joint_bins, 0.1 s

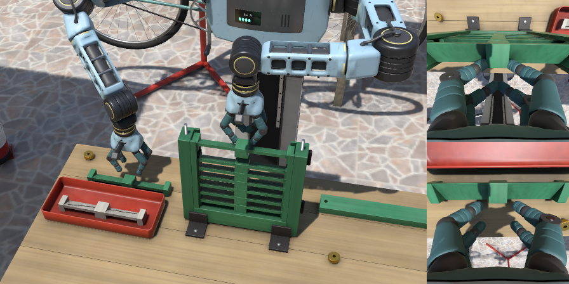R joints 71 74 -115 114 -116 54 -40, 337 -329 818, 0 0 -100, -1 -100 0, 42, tips 18 -29 131, 19 29 131, -19 29 131, -19 -29 131. L joints 94 19 -92 105 -88 89 -5, 399 2 1056, 2 2 -100, 1 -100 -2, 25, tips 18 20 130, 19 -21 131, -19 -5 126, -19 5 126. Torso joints 781. Base. Camera 1379 158 1987, -70 -17 -69, -22 98 -2

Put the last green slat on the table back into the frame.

126 126 128 125 128 126 128 95 128 128 128 128 128 128 128 128 128 128 128 128 127 128 127 129 126 127 129 24 128 128 128 128 128 128 128 128 128 128 128 128 128 128 128 128
